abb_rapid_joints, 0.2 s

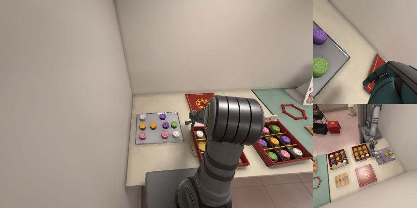R joints -6 14 -26 135 -75 -14 66, 436 -93 100, 0 0 -100, 100 -9 0, 32, tips 13 9 104, 12 70 106, 5 36 62. Torso joints 581. Base. Head -5 48. Camera 18 152 732, 67 -5 -74, -8 -100 0
MoveAbsJ [-5.9,13.6,-26.3,134.8,-74.5,-13.9,65.8], vmax, fine, tool0;
g_MoveTo 31.6;
Set_thumb [12.7,8.7,104.5];
Set_index [12.5,69.5,105.6];
Set_middle [5.4,36.2,62.1];
Set_torso [580.8];
Set_base [0.0,0.0,0.0];
Set_head [-4.6,47.6];

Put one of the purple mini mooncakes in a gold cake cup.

MoveAbsJ [-10.5,15.4,-21.5,133.3,-73.2,-14.6,63.0], vmax, fine, tool0;
Set_thumb [12.8,8.5,104.5];
Set_index [12.5,69.7,105.6];
Set_middle [5.4,36.6,61.6];
Set_head [-4.7,47.6];
